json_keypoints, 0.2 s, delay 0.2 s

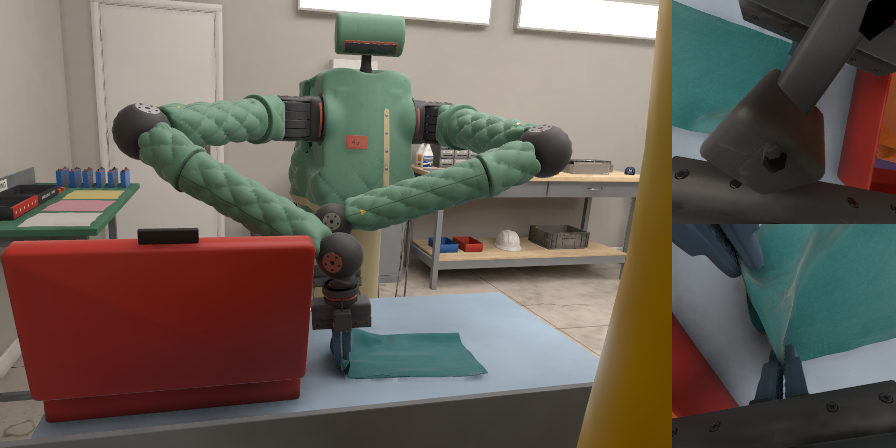R 758 -222 30, 0 6 -100, 15 99 6, 5. L 661 -215 64, 33 -1 -94, -4 -100 0, 3. Base. Camera 1623 -450 504, -95 23 -22, 22 97 4
{"right": {"points": [758.1, -229.1, 149.9, 756.0, -233.9, 29.4, 759.7, -209.5, 30.9]}, "left": {"points": [620.6, -213.5, 177.0, 660.4, -226.3, 63.9, 661.3, -203.4, 63.9]}, "base": [0.0, 0.0, 0.000]}

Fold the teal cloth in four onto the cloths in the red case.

{"right": {"points": [761.1, -230.1, 179.5, 762.0, -237.6, 59.3, 763.6, -217.7, 59.7]}, "left": {"points": [620.0, -221.0, 189.9, 661.4, -232.2, 77.4, 662.1, -212.2, 77.4]}}
